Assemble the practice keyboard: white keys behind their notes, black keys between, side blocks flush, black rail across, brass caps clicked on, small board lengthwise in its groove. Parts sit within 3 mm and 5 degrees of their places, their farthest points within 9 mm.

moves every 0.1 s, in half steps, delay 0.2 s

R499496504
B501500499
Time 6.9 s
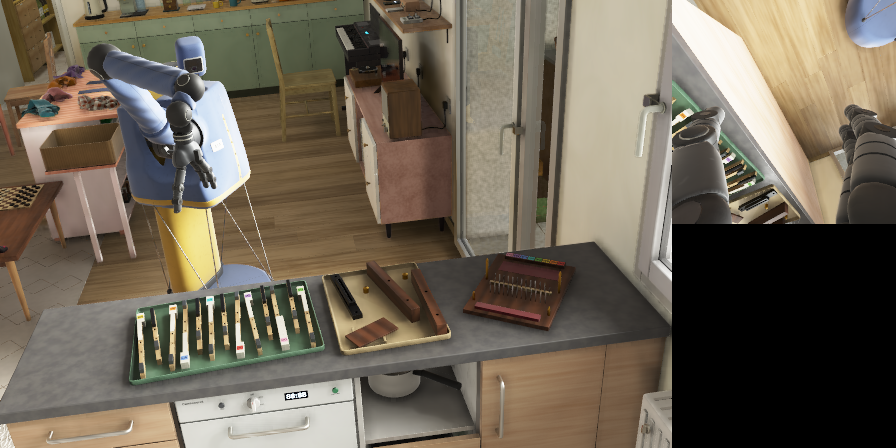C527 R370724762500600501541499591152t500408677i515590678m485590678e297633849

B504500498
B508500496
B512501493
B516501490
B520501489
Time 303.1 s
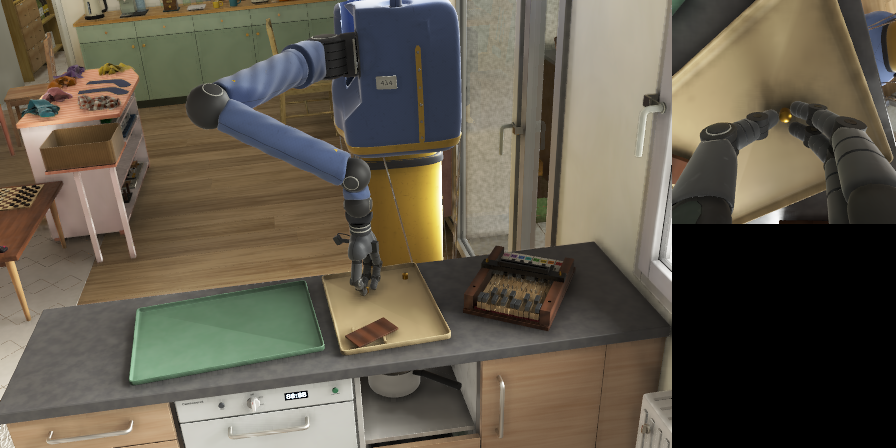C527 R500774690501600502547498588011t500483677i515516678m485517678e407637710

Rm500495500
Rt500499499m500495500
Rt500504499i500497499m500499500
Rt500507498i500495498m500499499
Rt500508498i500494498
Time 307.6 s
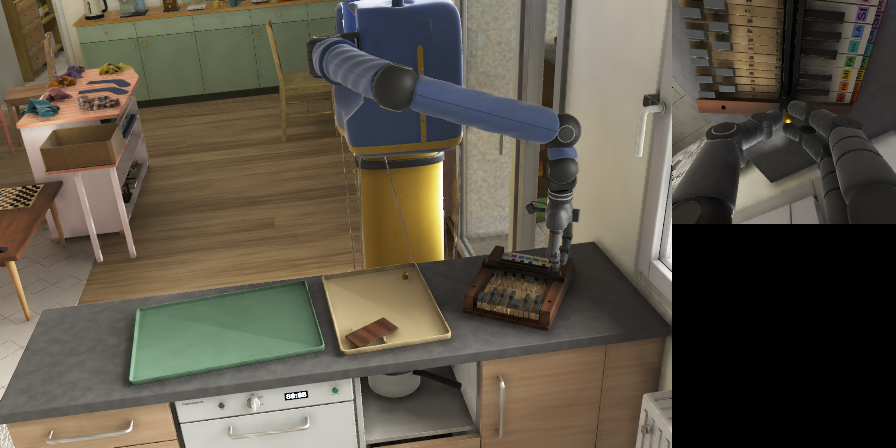C527 R631750668501600502547498588002t500487677i515514679m485509677e530630695

hold
R498498500
hold
hold
hold
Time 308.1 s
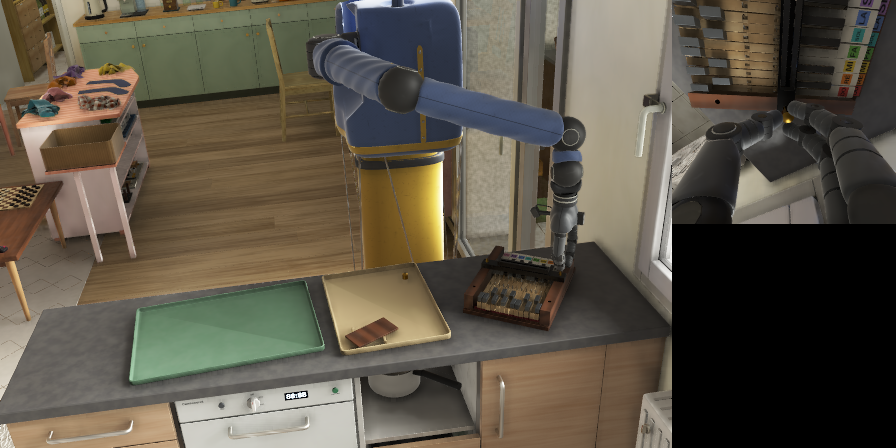C527 R633752668501600502547498588002t500487677i515514679m485509677e532632696

hold
R498498502
R496498504
hold
R498496502
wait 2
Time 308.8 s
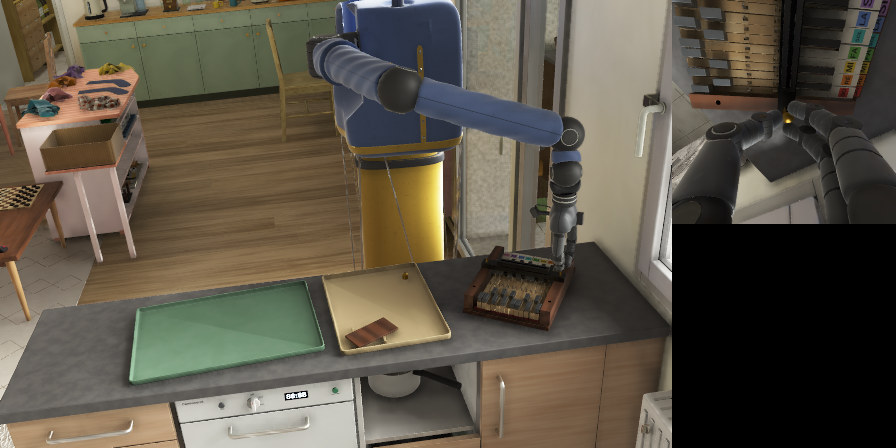C527 R633752668501600501547498588002t500487677i515514679m485509677e532632696

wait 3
R498506504
R499514506
R500516504
R500514502i500491496m500499500
R500512502
R498510504
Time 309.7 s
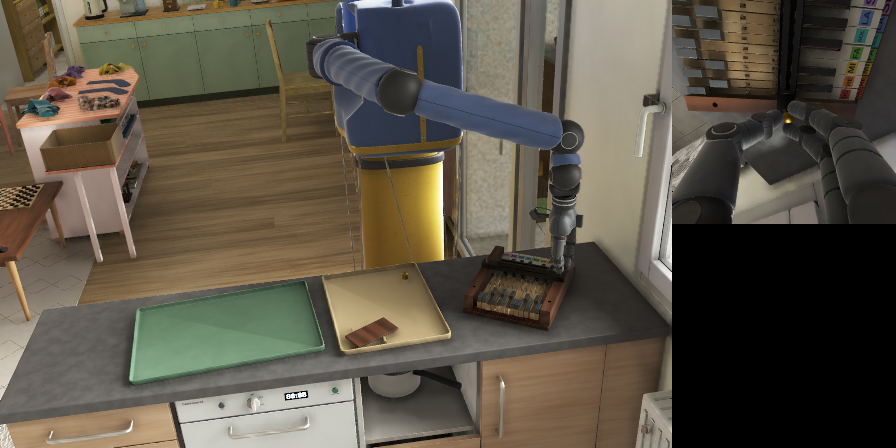C527 R633754668501600502547498588002t500487677i515514679m485509677e532633696

hold
hold
R500500504
hold
Rt500505498i500494498
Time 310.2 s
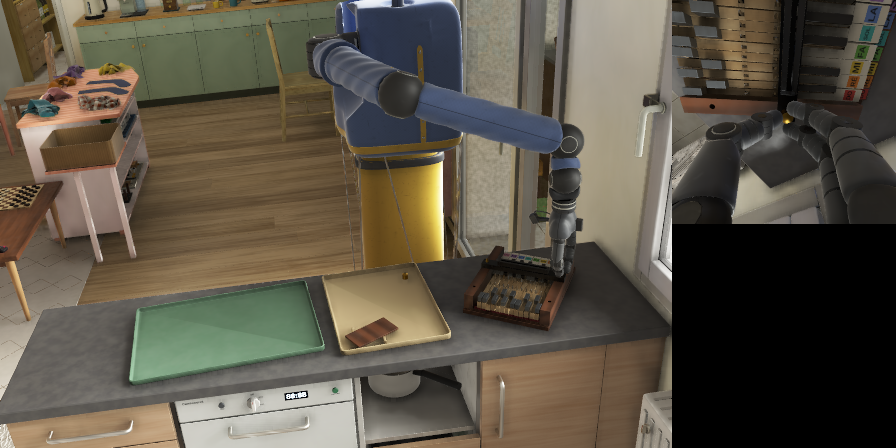C527 R632756668501600501547498588001t500487677i515513678m485509677e532635696

Rt500502499i500498499m500499500
Rt500499500i500501500m500501500
Rt500498500i500502500m500503500
Rt500497500i500504500m500504500
Rt500497499i500505500m500506500
